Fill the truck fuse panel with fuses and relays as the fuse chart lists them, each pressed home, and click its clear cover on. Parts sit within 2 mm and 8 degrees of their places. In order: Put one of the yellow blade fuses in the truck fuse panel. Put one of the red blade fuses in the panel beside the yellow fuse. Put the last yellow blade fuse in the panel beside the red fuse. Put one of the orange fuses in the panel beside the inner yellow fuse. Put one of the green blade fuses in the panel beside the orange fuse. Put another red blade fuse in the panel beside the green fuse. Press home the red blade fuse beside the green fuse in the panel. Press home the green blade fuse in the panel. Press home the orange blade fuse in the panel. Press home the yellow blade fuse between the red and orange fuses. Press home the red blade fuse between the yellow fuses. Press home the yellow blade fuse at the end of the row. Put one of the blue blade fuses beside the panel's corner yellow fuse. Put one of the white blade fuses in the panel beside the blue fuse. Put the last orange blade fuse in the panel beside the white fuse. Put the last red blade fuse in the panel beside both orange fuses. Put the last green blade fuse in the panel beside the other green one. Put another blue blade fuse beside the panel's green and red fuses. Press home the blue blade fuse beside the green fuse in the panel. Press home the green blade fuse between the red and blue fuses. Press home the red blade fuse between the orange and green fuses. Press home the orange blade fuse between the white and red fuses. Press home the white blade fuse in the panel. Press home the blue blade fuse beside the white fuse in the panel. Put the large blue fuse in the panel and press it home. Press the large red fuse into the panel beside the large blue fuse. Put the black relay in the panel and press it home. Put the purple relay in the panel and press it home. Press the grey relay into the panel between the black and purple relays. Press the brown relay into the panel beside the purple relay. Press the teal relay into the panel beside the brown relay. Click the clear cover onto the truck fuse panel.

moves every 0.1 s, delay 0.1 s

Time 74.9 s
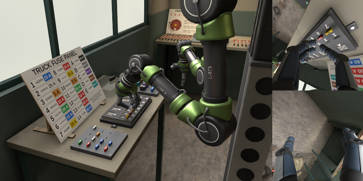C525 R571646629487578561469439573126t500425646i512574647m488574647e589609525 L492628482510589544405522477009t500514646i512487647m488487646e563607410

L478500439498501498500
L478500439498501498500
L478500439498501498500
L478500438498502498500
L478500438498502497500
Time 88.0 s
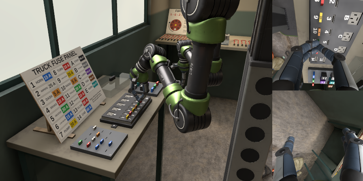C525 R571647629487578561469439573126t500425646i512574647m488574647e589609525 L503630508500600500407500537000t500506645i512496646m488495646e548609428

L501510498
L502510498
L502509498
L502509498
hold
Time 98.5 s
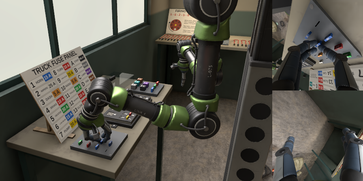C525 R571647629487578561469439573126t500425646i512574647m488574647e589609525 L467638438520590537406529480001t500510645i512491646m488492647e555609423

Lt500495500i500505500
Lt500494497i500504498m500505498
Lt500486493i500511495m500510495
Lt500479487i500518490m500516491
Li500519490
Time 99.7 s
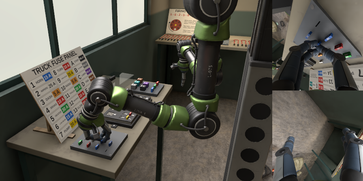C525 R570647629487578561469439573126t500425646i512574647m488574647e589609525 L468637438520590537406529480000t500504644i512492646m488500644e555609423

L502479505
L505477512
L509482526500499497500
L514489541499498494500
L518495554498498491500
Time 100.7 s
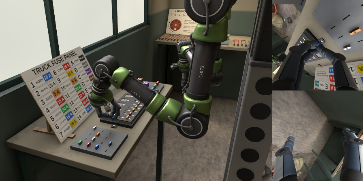C525 R570647629487578561469439573126t500425646i512574647m488574647e589609525 L477629467531589534412541475000t500504644i512493646m488501644e548609424

L511509532499499495500
L507512518
L503510508
L502506502
hold
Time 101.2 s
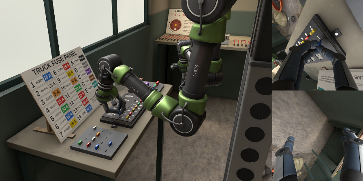C525 R571647629487578561469439573126t500425646i512574647m488574647e589609525 L481632480537587533415546473000t500504644i512493646m488501644e544609426

hold
hold
L500501498499498500500
L500502498498497499500
L501504498t500483491i500521488
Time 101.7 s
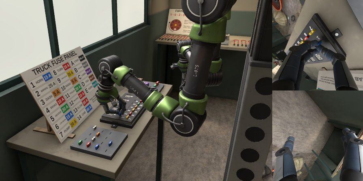C525 R571647629487578561469439573126t500425646i512574647m488574647e589609525 L481633481536587533416546472000t500504644i512493646m488501644e545609426

L501504498500499500500
L502505499502499505500
L501505499504500509500
L501506499505500513500
L501506499505500514500
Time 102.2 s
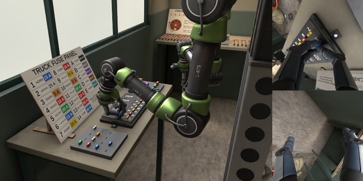C525 R571647629487578561469439573126t500425646i512574647m488574647e589609525 L481635480531588535414542471000t500505644i512493646m488501644e547609424

L501506499504500511500
hold
hold
hold
hold
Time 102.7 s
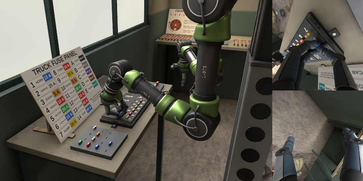C525 R571647629487578561469439573126t500425646i512574647m488574647e589609525 L481635480521590539410533473000t500504644i512492645m488501644e554609420

L501501499502500504500t500491496i500512495m500506497
L502499499503500508500t500501500i500501500m500501500
L503498499504500511500t500501500i500499500m500499500
L503498499505500512500t500502500i500498500m500498500
L502498499504500510500t500503500i500497500m500496500
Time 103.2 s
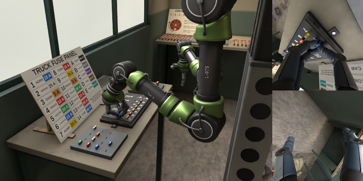C525 R571647629487578561469439573126t500425646i512574647m488574647e589609525 L481635480513590542407526474000t500507644i512491646m488499645e558608417

L502497499503500507500t500506500i500493500m500490500
L501493499502500504500t500507501i500492501m500489501
L500488498t500503501i500497501m500493502
L495483495t500501501i500503501
L487481489499501499500
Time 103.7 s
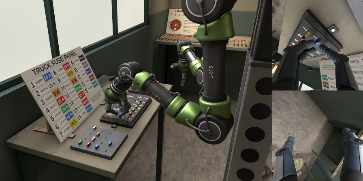C525 R571646629487578561469439573126t500425646i512574647m488574647e589609526 L481632480506589545405519475010t500513645i512484647m488488646e563607414

L475485481498502497500
L465490472497504495500
L457496466497504493500
L454499464496505493500m500499500
L457502466496504494500
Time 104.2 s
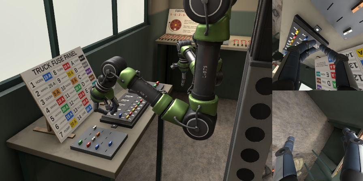C525 R571647629487578561469439573126t500425646i512574647m488574647e589609526 L469628470513590542406524478008t500513646i512488647m488488647e553609421

L464506471496504495500
L477514480
L488521489
L495522495
L499519498
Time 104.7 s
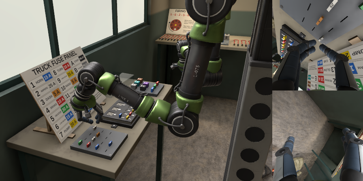C525 R570646629487578561469439573126t500425646i512574647m488574647e589609525 L457633461520590538406529481009t500513646i512488647m488487647e540608425

L500512499
hold
hold
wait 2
L502501499t500498499i500502499m500502499
L502503499t500494497i500505498m500505498
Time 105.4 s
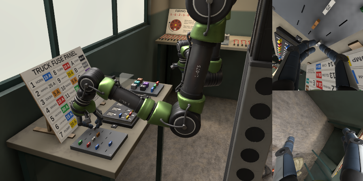C525 R571647629487578561469439573126t500425646i512574647m488574647e589609525 L457637461520590538406529481009t500513646i512488647m488487647e542608424

L502503499t500495500i500505500m500505500
hold
Lt500503502i500498501m500503501
Lt500501500i500501500
Lt500491496i500508497m500506497
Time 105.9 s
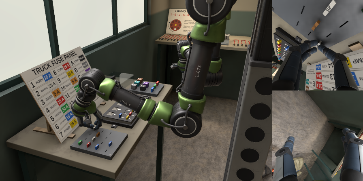C525 R571647629487578561469439573126t500425646i512574647m488574647e589609525 L457638461520590538406529481000t500509646i512491647m488492647e543608424

Lt500481490i500515493m500513493
Lt500477487i500519490m500516491
Lt500481489
Lt500483490i500520490m500511494
hold
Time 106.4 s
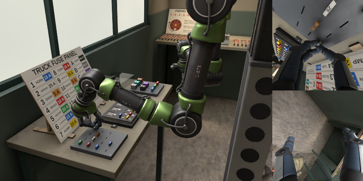C525 R571647629487578561469439573126t500425646i512574647m488574647e589609525 L457638461520590538406529480000t500504643i512492646m488499643e543608424

hold
L501497499
L501494499
L501489500
L501484500
L503479502
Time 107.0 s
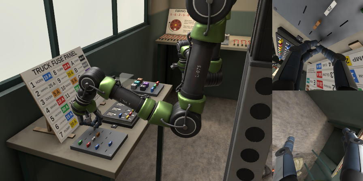C525 R571647629487578561469439573126t500425646i512574647m488574647e589609525 L457636461520590538406529480000t500504643i512492646m488499643e542608424

L507476505500500499500
L515480515500499497500
L525487525499498495500
L535494535498498492500
L542497542497497491500
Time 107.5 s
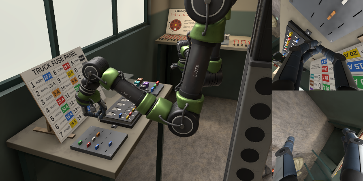C525 R571646629487578561469439573126t500425646i512574647m488574647e589609525 L463628466523590537408532479000t500504643i512492646m488499643e541608425

L545499545497497491500t500484491i500521489
L545500544498497491500
L539503538498498492500
L531507530499498493500
L520512518
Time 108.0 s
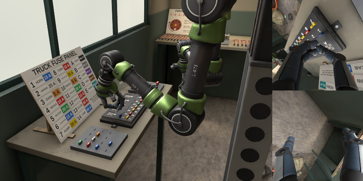C525 R571647629487578561469439573126t500425646i512574647m488574647e589609525 L481629485532588535413542474000t500504643i512493646m488499643e543608427

L511515509
hold
L502506500
hold
hold
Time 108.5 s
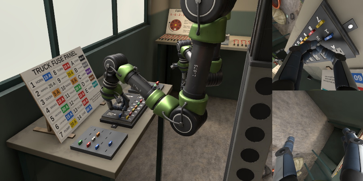C525 R571647629487578561469439573126t500425646i512574647m488574647e589609525 L485633488534587535415544473000t500504643i512493646m488499643e545609426

hold
L500500499498499498500
L500501499496497497500
L500503499
L501505499t500485492i500521488
L501505499501500504500
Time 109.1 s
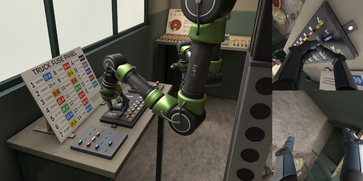C525 R571647629487578561469439573126t500425646i512574647m488574647e589609525 L484634488536587533416546470000t500504643i512493646m488499643e544608427

L501505499504500509500
L501505499505500514500
L501506499506500515500
L500505499504500511500
L500505499
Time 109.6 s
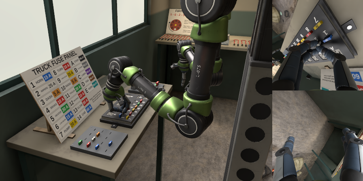C525 R571647629487578561469439573126t500425646i512574647m488574647e589609525 L484635488525590537411536471000t500504643i512492645m488499643e550609423

hold
hold
hold
hold
L501501499502500504500t500493496i500512495m500505497
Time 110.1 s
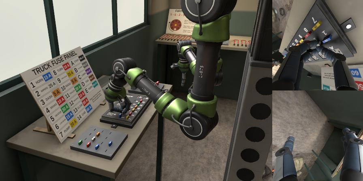C525 R571647629487578561469439573126t500425646i512574647m488574647e589609525 L484635488520590539410533472000t500504643i512492645m488499643e552609421

L502499499503500508500t500499500i500501500m500501500
L502498499504500511500t500501500i500499500m500499500
L502498499505500511500t500502500i500498500m500497500
L502498499504500510500t500503500i500497500m500496500
L502497499503500507500t500506500i500495500m500492501
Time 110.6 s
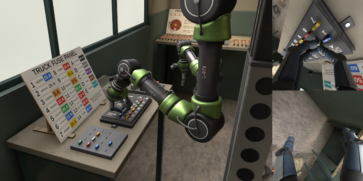C525 R571647629487578561469439573126t500425646i512574647m488574647e589609526 L485635488511590542407524473000t500507644i512490646m488497644e557608417

L501493499502500505500t500508501i500494501m500491502
L500487498501500502500t500504502i500499501m500495502
L496482492i500502501m500497502
L491481483500501499500m500499501
L483485471499502498500
